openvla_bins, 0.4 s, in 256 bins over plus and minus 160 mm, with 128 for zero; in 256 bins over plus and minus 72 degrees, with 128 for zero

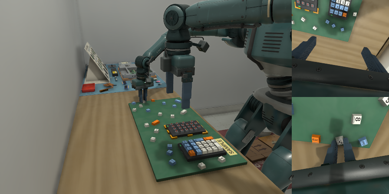R -16 13 1104, 0 92 40, -83 23 -51, 15. L 89 -3 573, 3 93 37, 23 35 -91, 110. Base. Camera 447, -3 -93 -37

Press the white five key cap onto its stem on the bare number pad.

129 124 125 128 128 128 25 128 128 128 128 128 128 255 128 128 128
